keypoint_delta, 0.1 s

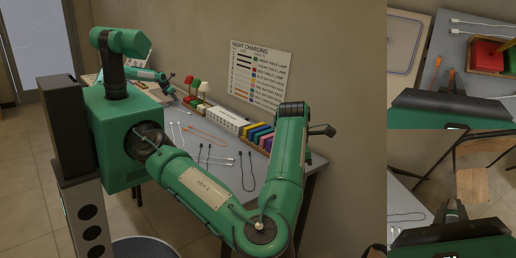R 323 506 691, 25 97 0, -2 0 -100, 25. L -118 690 1828, 48 82 29, 53 -1 -85, 12. Base. Camera 723, 0 45 89, 100 -1 0

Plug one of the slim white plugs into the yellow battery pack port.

R500500500 L509514505492499513504499493 B500500500
